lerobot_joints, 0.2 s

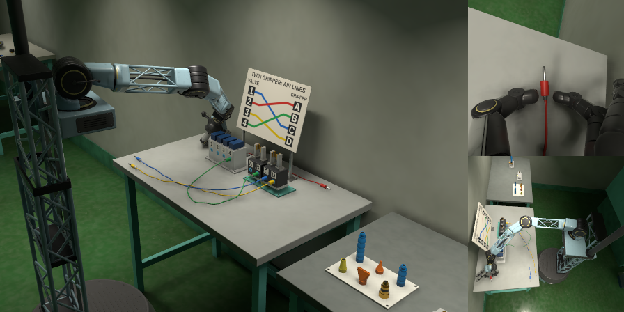R joints 9 97 55 58 -39 37 2, 849 372 12, 1 55 -84, 94 27 19, 24, tips 0 -25 158, 30 122 159, 0 22 160, -30 124 158. Torso joints 751. Base. Camera -448 -1943 1116, 48 77 -41, 85 -53 0
{"j1.pos": 8.8, "j2.pos": 96.7, "j3.pos": 55.1, "j4.pos": 58.5, "j5.pos": -39.2, "j6.pos": 36.8, "j7.pos": 2.1, "grip.pos": 16, "thumb_x.pos": 0.0, "thumb_y.pos": -25.0, "thumb_z.pos": 158.2, "index_x.pos": 30.3, "index_y.pos": 122.0, "index_z.pos": 159.0, "middle_x.pos": 0.0, "middle_y.pos": 22.2, "middle_z.pos": 160.3, "ring_x.pos": -30.3, "ring_y.pos": 123.5, "ring_z.pos": 157.9, "t1.pos": 750.7, "forward.pos": 0.0, "left.pos": 0.0, "turn_left.pos": 0.0}

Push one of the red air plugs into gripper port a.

{"j1.pos": 8.9, "j2.pos": 96.4, "j3.pos": 55.0, "j4.pos": 58.8, "j5.pos": -39.1, "j6.pos": 36.8, "j7.pos": 2.3, "grip.pos": 15, "thumb_x.pos": 0.0, "thumb_y.pos": -23.9, "thumb_z.pos": 158.2, "index_x.pos": 30.3, "index_y.pos": 124.4, "index_z.pos": 157.5, "middle_x.pos": 0.0, "middle_y.pos": 22.4, "middle_z.pos": 160.2, "ring_x.pos": -30.3, "ring_y.pos": 124.5, "ring_z.pos": 156.9, "t1.pos": 750.7, "forward.pos": 0.0, "left.pos": 0.0, "turn_left.pos": 0.0}
